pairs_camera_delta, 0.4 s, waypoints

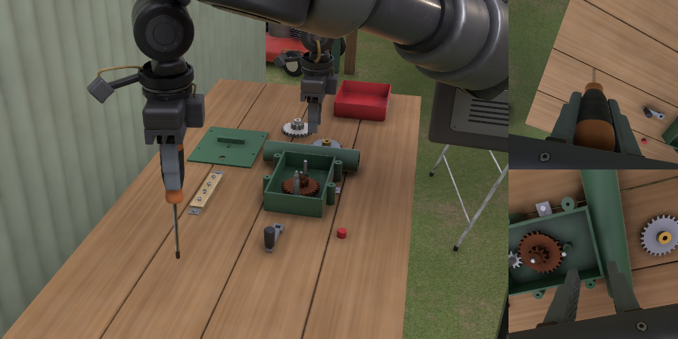R 133 -102 1387, 1 87 49, 25 -48 84, 32. L -110 6 863, 1 87 49, 3 -49 87, 29. Base. Camera 721, -1 -87 -49

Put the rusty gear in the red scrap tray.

R: position x=-29 y=+58 z=-59 rotation rx=-0.2 ry=+0.0 rz=-0.2 | L: position x=+0 y=-1 z=+0 rotation rx=-0.3 ry=-0.1 rz=+0.0 grip=-28 | base forward=+0 left=+0 turn_left=+0.0
